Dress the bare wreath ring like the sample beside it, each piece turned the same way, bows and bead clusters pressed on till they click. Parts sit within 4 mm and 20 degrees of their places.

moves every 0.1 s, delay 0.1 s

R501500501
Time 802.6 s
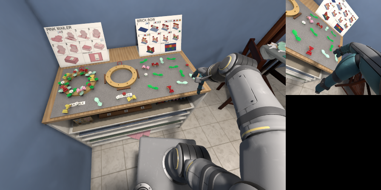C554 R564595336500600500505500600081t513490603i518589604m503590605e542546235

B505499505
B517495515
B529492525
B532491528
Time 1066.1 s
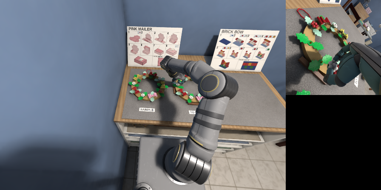C555 R563644378500600499600500497012t514522590i515556592m505537555e561566307

hold
R502500501
hold
hold
R500505502
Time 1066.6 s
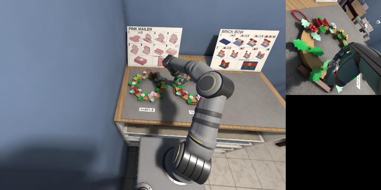C555 R565645380500600500600500493012t514522590i515556592m505537555e562569310

R500509503
R500513503500501500500
R500513502
R500511501
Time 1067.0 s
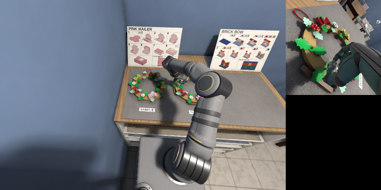C555 R565648380500600500600500492012t514522590i515556592m505537555e561571311

R500509500
R500508500
R500506500
hold
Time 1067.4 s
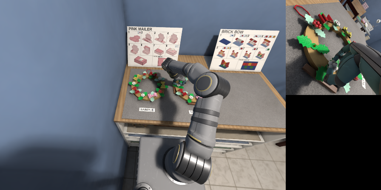C555 R565651381500600500600500492012t514522590i515556592m505537555e561572312

R501501500
hold
hold
hold
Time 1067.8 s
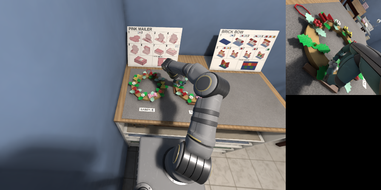C555 R565651381500600500600500492012t514522590i515556591m505537555e561573312

R501502500t501504499i501494498
R500504500t501508497i501491496
R500506500t502511496i502488495m500501499
R500507500
Rt501511496i502488495m500501499
R501506500m500500499
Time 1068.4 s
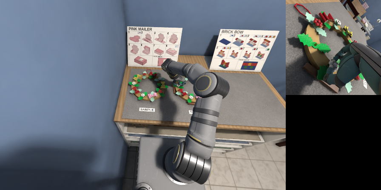C554 R565652381501600500600500492011t515523590i515555591m505538554e561573312

hold
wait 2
R501501500
R501498500t501508498i502491497
R501497500t500503499i500497499
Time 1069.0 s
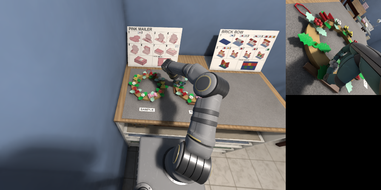C554 R565652381501600500600500492011t515523589i515555591m505538553e561573313

Rt500499500i500500499
Ri500501499
Rt500498499i500501499
Rt500497499i500502500
Rt499495500i499504500
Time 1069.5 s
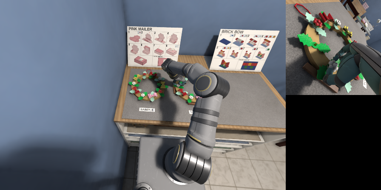C555 R565652380500600500600500492014t515521590i514557591m505538553e561573312

Rt499496500
R500499500t499498500m500500502
Rm500499505
Rt500500501m500498506
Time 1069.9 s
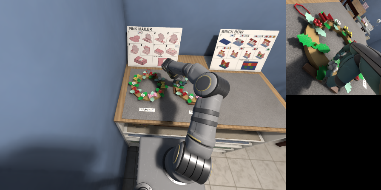C555 R565651380500600500600500492020t514517590i514561591m505538554e561573312

Rm500499506
R501497500i500501501m500500504
R501488500500499500500m500501503
R503478498500497500500t500503500i500498500e504490491
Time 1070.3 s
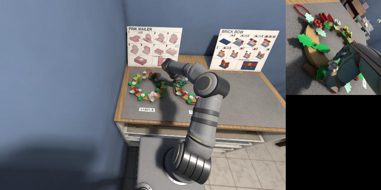C555 R565651381500600500600500492020t514517591i514561591m505536561e561572312

R512477493500490501500t500505500i500495500
R522482486500481500500
R533490479500472500500t500504500i500496500
R538495473500466500500i500498500
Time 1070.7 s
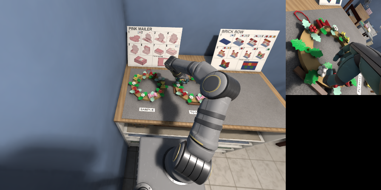C555 R569644378500600500600500504014t514521591i514557592m505537562e564567307

R540498468500462500500
R540499464500461500500t500500499i501497499e511467444
R538500461500460500500t500499500i500499500
R535500459499460500500t500501499i500497499
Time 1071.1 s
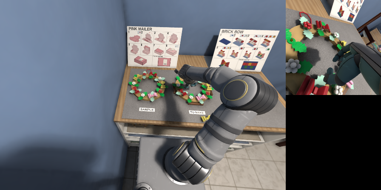C555 R582644369500600501590500543011t514523590i515555591m505537562e568556291

R530500456499460500500t500501500i499501500
R526501454499460500500i500501500
R521501454500462501500
R517501455500465501500
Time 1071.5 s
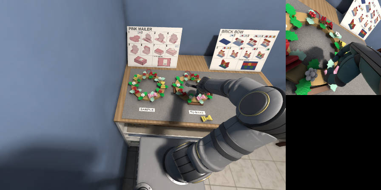C555 R590644357500600499567500574010t514523590i515555591m505537562e566548275

R514501456500467501500
R513500454501467500500e549525423
R512498451501466500500
R511495447502465499500
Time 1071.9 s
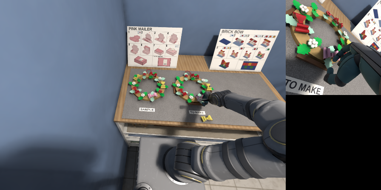C555 R595645340499600498531502595010t514524590i515555591m505537562e573548259

R510496446502465499500
R507501450501468499500
R505506459500473500500
R502507474500482500500
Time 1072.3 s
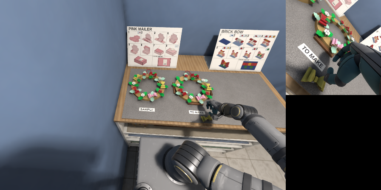C554 R598645324500600500495500600010t514524590i515555591m505537562e586569228

hold
hold
hold
hold
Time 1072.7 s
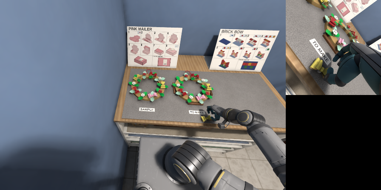C554 R598646319500600501483500599010t514524590i515555591m505537562e588579220

R500502500
R500511500
R499521501
R499525501
R499524501499500500500
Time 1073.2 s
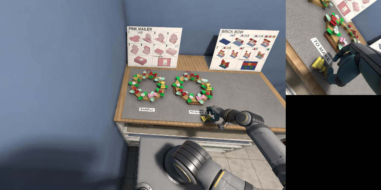C554 R598649319500600500483500599010t514524590i515555591m505537562e588579221

R499519501
R500515501t501502500i500498500
Rt501505500i501496500
R500505500i500496500
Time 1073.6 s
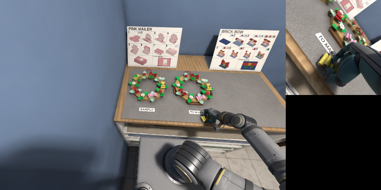C554 R598655319500600500483500599010t514524590i515555591m505537562e590580223

Ri500496500
Ri500496500
R500500501i501495500
Rt500500499i501498499
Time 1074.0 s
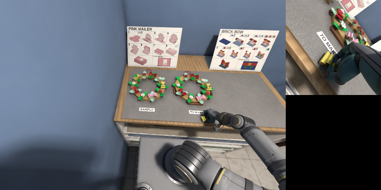C554 R598657319500600500483500599003t515528590i515551591m505537562e590580223

Rt501506496i502493495m500500498
Rt501513493i502488492m500500497
Rt501514492i502487492
R500498501t502515492i502485491m500500497
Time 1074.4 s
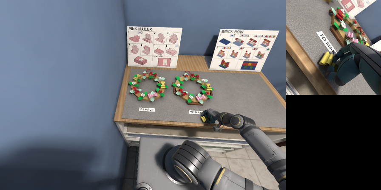C554 R598657319500600500483500599002t515528589i517549591m505537560e591580223

R499488502500499500500t502515492
R498477507500497500500t502516492m500500497e499501498
R493466522500493500500e507500510
R487462540500489500500e518498528
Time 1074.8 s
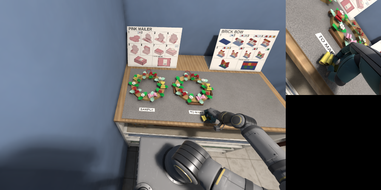C554 R598654319500600500482500598002t515528590i515549591m506537557e590580223

R481469558500485500500t502516491m500500498e528498548
R476479569500483500500e532500563
R474490574500482501500
R473496576500481500500m500501498
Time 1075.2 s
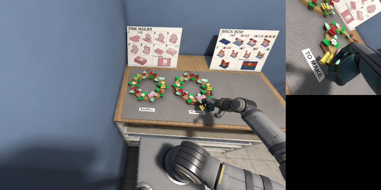C554 R593644334500600499469501595002t515528590i515549592m506537555e597579235

R473499577501481500500
R472500577501480500500
R472500577501480500500e503524585
R472501577501480500500e494527585
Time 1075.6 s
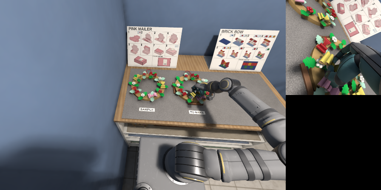C555 R586642355500600499452501588002t515528590i515549591m506538553e604583260

R472502577500481500500e483529586
R473502575500482500500e472529585
R476505565501484500500
R481508552501487500500
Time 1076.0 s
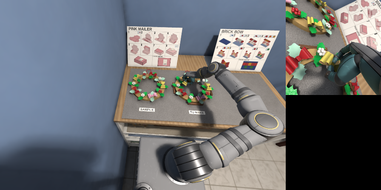C555 R576642382500600499432500574002t515528590i515549591m506538553e600592287

R488508533501491499500
hold
hold
hold
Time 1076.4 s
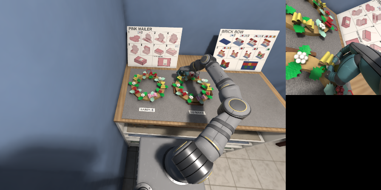C555 R571644395500600499424500565002t515528590i515549591m506538553e591597303

hold
hold
R501505500500496504500
R501510500500493506500
R500514500499493506500
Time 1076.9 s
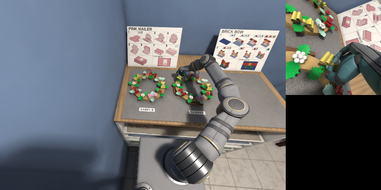C555 R571645396500600500423500564002t515528590i515549591m506538553e591598303

R500514500
R500512500
R500510500500499501500
R500508500
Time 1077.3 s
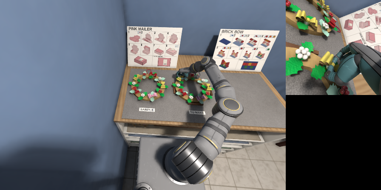C555 R571649396495600499420496559002t516528590i515549591m506538553e590602305

R500507500
R500508500
R500507500
R500508500
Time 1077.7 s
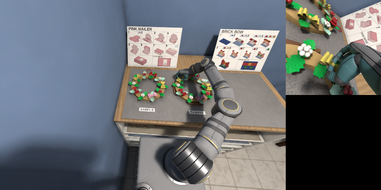C555 R571651396494600499419496559002t516528590i515549591m506538553e590603306

hold
R500508501
hold
hold
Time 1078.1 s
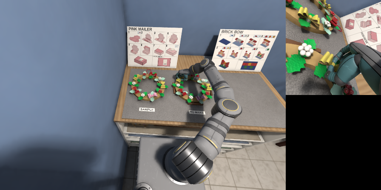C554 R571652396494600500419495559003t516528590i515549591m506538553e590604306

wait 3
R500504500
R500500500t501512495i503488494
Rt500504498i501496498
R500500500t500499500i500501500
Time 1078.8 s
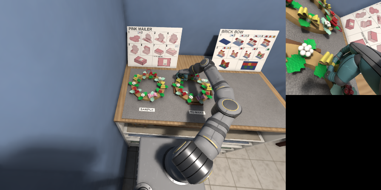C554 R571651396494600499419496559003t516528590i515549591m506538553e590603306

Rt500498500
Rt500497500i500502500
Rt500497500i500503500
Rt500497500i500504500
Ri499504500m500500501
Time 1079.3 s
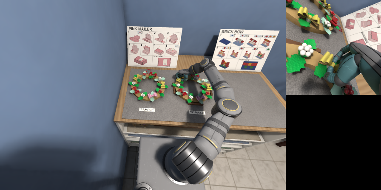C555 R571652396494600499419496559007t516525589i515552591m506538553e590603305

Rt499499500m500499504
Rt499499501m500498506
R500499500i500501500m500499506
Rm500500505
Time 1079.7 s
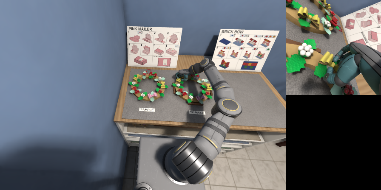C555 R571652396494600499419496559010t515524590i515555591m506536557e590603305

R500497500m500500504
R501487499
R503474497t499497500i499503500
R511458490500500499500t499492500i499509500
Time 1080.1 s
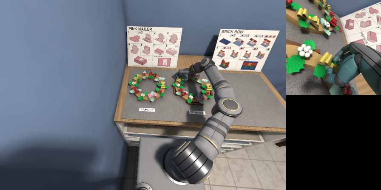C555 R571650396494600499419496559010t515523590i515556591m506536562e590603305

R522447481t498488500i498512500
R535449470e517477473
R546457460500500499500e523483466
R554470453i500502500
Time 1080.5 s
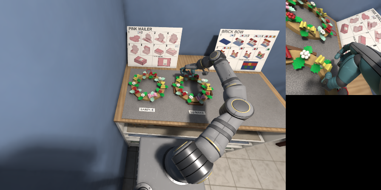C555 R578635390495600499419496559027t513512591i513567591m506536562e592595301

R558480449500500498500t500499500
R560489447
R561494447500500498500
R561498447
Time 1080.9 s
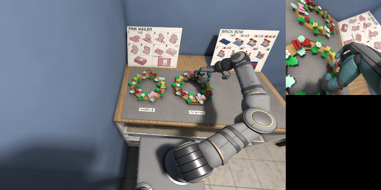C555 R596628374497600500419498559029t513511591i513568591m506536562e600592288

R561499447500499498500e512503466
R561500446e510505470
R560500447e507505475
R553500453499500498500e505503481
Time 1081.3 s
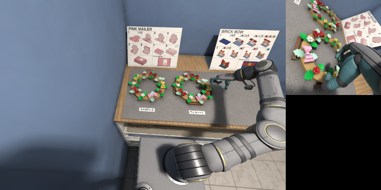C555 R616628357499600500419499559029t513511591i513568591m506536562e605593276

R543500462
R528500475
hold
hold
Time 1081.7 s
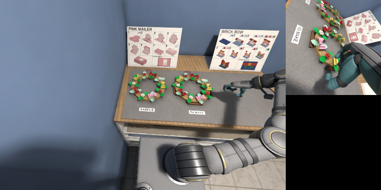C554 R629628346500600500419500559029t513511591i513568591m506536562e606594271

R501500499500500500500
hold
hold
hold
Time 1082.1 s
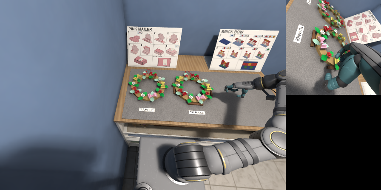C555 R630628345500600500419500559029t513511591i513568591m506536562e606594271

hold
hold
hold
hold
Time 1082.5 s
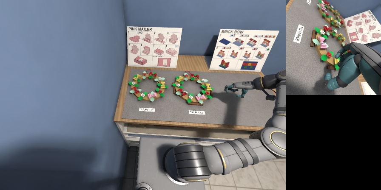C555 R630628345500600500419500559029t513511591i513568591m506536562e606594271

done
